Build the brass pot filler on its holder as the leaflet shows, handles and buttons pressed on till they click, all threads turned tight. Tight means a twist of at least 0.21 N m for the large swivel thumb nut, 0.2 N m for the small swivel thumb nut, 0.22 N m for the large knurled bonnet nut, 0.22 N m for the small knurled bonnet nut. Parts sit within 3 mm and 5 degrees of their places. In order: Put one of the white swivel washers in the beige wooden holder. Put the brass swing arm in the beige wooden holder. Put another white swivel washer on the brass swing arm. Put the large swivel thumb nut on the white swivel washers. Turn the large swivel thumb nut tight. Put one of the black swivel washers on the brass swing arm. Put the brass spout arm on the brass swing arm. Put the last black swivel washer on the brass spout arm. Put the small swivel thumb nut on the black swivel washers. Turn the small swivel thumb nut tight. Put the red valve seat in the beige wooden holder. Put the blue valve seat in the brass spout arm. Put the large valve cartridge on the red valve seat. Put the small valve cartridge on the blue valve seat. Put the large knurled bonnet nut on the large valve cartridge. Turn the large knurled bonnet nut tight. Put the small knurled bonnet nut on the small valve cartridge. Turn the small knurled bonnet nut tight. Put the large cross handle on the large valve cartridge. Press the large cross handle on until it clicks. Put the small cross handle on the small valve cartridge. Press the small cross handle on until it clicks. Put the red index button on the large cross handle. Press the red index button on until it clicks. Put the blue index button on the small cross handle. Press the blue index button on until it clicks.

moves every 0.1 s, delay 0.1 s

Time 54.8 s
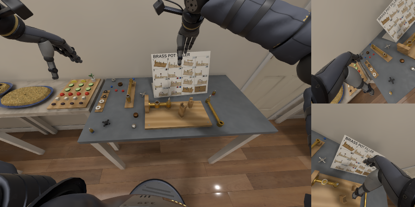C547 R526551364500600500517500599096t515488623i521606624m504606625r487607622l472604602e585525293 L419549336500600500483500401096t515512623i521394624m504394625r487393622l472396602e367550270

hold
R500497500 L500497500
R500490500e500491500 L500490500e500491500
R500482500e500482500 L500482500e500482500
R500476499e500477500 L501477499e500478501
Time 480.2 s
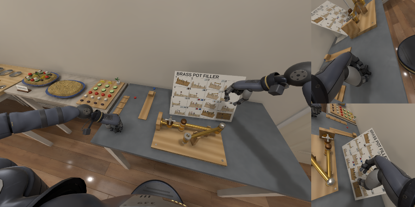C547 R593593335500600500442500581022t515529624i523566626m507565625r490540566l478539560e632570245 L439650328500600500402500478010t515471624i515435625m506457574r490460566l479461559e369562274

hold
Lt500497501i500499500
Lt500495499i501506498r500500499
Lt501487496i502514495m500500497r500500497l500500498
Lt502482493i504521492
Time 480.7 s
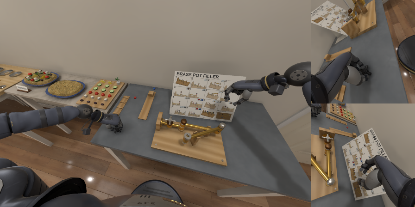C547 R593593335500600500442500581022t515529624i523566626m507565625r490540566l478539560e632570245 L439649328500600500402500478007t515469624i515437625m506457574r490460566l479461559e369562274

Li503519493m500500497r500500497l501500497
Lt502482494m500500497r500500497
Lt501488496i501513496m500500497r500500497l501500498
Lt500493498i501508498m500500497r500500497l500500498
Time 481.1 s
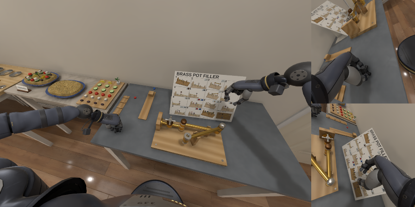C547 R593593335500600500442500581022t515529624i523566626m507565625r490540566l478539560e633570245 L439650328500600500402500478006t515469624i515439625m506456570r490460562l479460556e369562274

Lt501493498m500500497r500500497l500500498
L500498500i501508498m500500497l500500498
L500493500m500500497r500499497l500499498
L502486500
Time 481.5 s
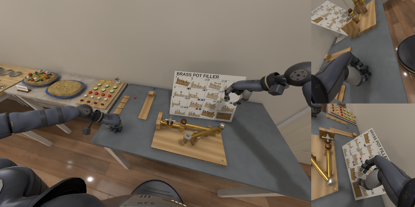C547 R593593335500600500442500581022t515529624i523566626m507565625r490540566l478539560e633570245 L439649328500600500402500478007t516469624i515438625m506456566r491460559l479460553e368562274

L509482499500498500500m500499498l500499498
L519479497500495500500
L531474497500493500500t500491498i501509498m500499498r499499499l500499499
L540471496500491500500t501489497i502511497
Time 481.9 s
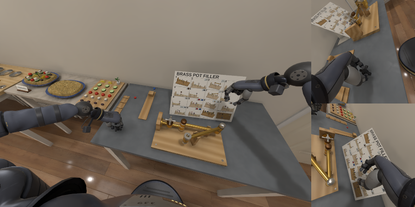C547 R593593335500600500442500581022t515529624i523566626m507565625r490540566l478539560e633570245 L445641327500600500404500473007t516469624i515438625m506455564r491460557l479459551e368560274

L545471496500490500500t501487497i502513496r499498499
L546471496500489500500t501485496i502515495
L547471496500488500500t501483495i503517494e515497529
L547473495499487500500t501482494i503519493e522497535
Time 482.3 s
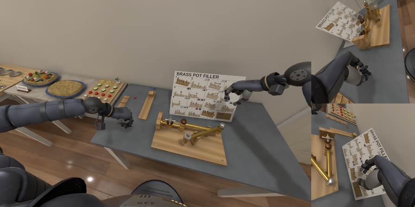C547 R593593335500600500442500581022t515529624i523566626m507565625r490540566l478539560e632570245 L464628325500600500409500459007t516469624i515438625m507455563r490458556l478458551e373560284

L548474494499487499500e526499537
L548476494500487499500e531500539
L549477493500487500500t502482494
L549478491500487500500
